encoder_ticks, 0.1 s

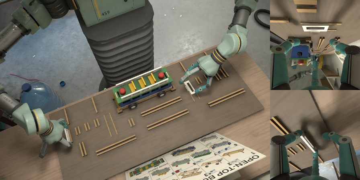R joints 81 69 -99 103 -123 87 -20, 433 -422 43, 0 0 -100, -87 -49 0, 68, tips 0 -47 146, 28 16 144, -40 25 146. L joints 68 62 -85 107 -82 59 43, 442 189 88, 1 -70 -72, 86 38 -35, 92, tips 0 53 147, 47 -27 147, -47 -27 147. Torso joints 429. Base. Camera 781 -132 914, -44 9 -89, 38 92 -9
2969,2837,917,3216,650,3039,1817,68,0,-47,146,28,16,144,-40,25,146,2817,2756,1080,3260,1117,2720,2538,92,0,53,147,47,-27,147,-47,-27,147,429,0,0,2048

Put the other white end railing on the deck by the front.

2988,2844,919,3228,650,3062,1807,57,0,-43,146,34,19,146,-35,18,146,2817,2756,1080,3260,1117,2720,2538,92,0,54,147,46,-27,147,-46,-27,147,429,0,0,2048
